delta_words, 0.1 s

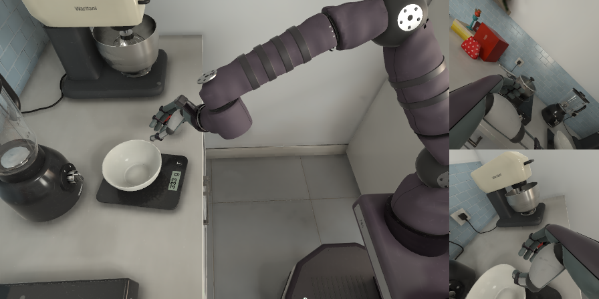R -178 591 491, -78 60 -15, -10 12 99, 30, tips 15 20 139, 21 65 140, 4 65 140, -12 65 136, -27 68 121. L 37 472 -9, -59 20 79, 80 -3 60, 114, tips 15 24 137, 21 -109 141, 4 -109 141, -13 -110 136, -28 -111 118. Camera 712, 1 81 59, 100 -1 0

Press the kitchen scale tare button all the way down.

R right 17 down 5 near 8 tipaway 11 ccw 2 open 1t500500500i500499500r500500500l500500500 L right 0
